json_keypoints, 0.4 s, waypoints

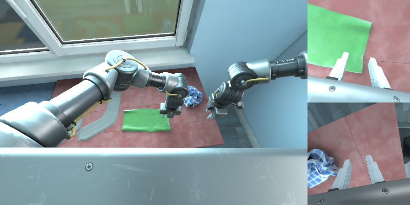R 390 -302 922, 0 0 -100, -100 0 0, 32. L 406 -84 849, 0 5 -100, -4 -100 -5, 42. Base. Head 0 61. Camera 116 0 1549, 48 0 -88, 0 -100 0
{"right": {"points": [389.3, -301.5, 1041.9, 415.4, -301.7, 922.0, 363.8, -301.5, 921.8]}, "left": {"points": [406.1, -89.7, 969.3, 404.6, -115.0, 847.9, 407.0, -52.6, 851.0]}, "base": [0.0, 0.0, 0.000], "head": [0.001, 1.071]}

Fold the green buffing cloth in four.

{"right": {"points": [389.0, -301.1, 1042.3, 415.1, -301.4, 922.4, 363.5, -301.1, 922.3]}, "left": {"points": [394.7, -93.2, 910.0, 394.4, -114.3, 787.8, 397.1, -52.0, 793.0]}, "base": [-0.1, 0.0, 0.000], "head": [-0.001, 1.071]}
